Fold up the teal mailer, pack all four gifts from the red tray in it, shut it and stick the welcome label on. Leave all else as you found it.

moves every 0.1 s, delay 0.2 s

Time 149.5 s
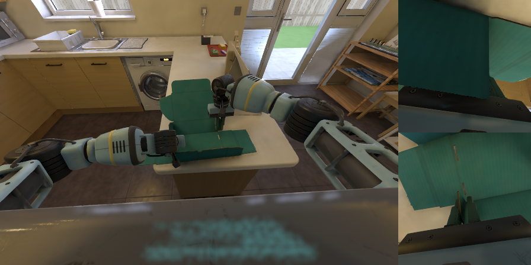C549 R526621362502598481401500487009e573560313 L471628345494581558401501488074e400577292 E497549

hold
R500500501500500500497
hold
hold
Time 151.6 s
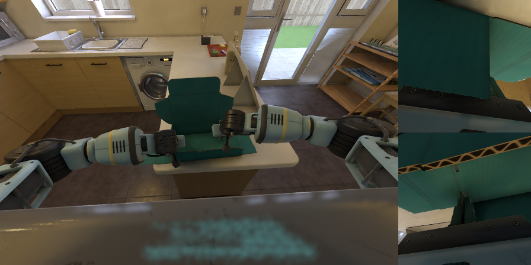C549 R528627356494586551401501488003e602566302 L471628346494581558401501488074e400577292 E497549

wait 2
R498503499499499500490 L499508501502499501460
L499508501502499501460
L499508502503499501460
L499508502503500501460
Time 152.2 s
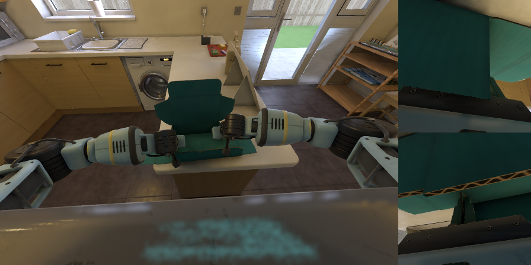C549 R528627356494585552401501488002e602566302 L471628345494581558401501488067e400577292 E497549

R498503499 L499509501502500501460
R498503499498499501500 L499509501502499501466
hold
hold
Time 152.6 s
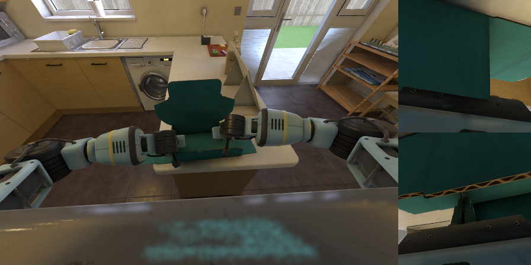C549 R528627356494585552401501488002e602566302 L471628346494581559401501489012e400577292 E497549

hold
hold
R498503500498499500528
hold
hold
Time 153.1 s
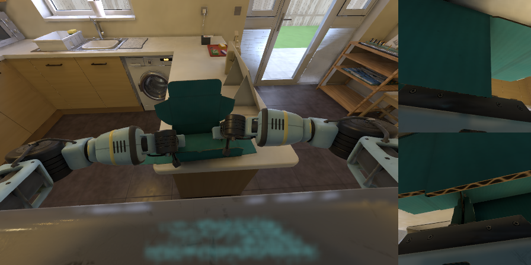C549 R528627356494585552401500488002e602566302 L471628346493581559401501487002e401577292 E497549

R500501502
L500510501
hold
hold
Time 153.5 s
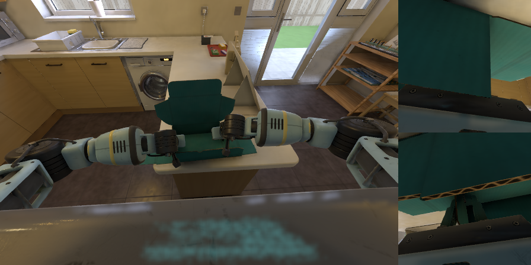C549 R527628356494586551401500487030e602566302 L471628346493581559401501487002e401577292 E497549

hold
hold
hold
R501501501
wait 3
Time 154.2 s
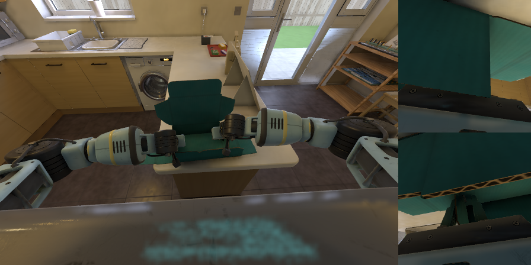C549 R527628356494586551401500487030e602566302 L471628346493581559401501487002e401577292 E497549

R502491495 L500511500501501500506
R504481489 L500511500499501500500
R505476487 L500512499498500500500
R505477487 L500513499497500500500
R504477488 L501513498497500500500
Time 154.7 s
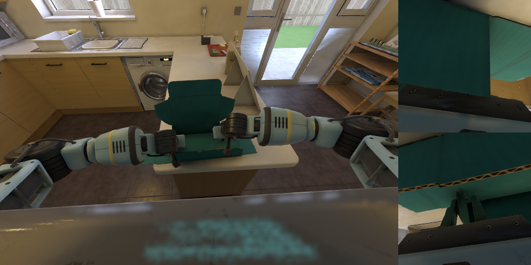C549 R528622352493586551401500487030e605563301 L471628346493581558401501487003e400576292 E497549

R504478488 L501513498497500500500
R502487493
hold
hold
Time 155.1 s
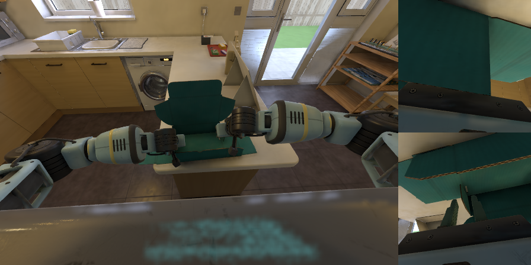C549 R530612347493586551401500487030e608559300 L471628345493583556401501487003e401576292 E497549

hold
hold
R522498495497501500479 L500511499500500500490
R542496487494501500470
R548501481494501500500
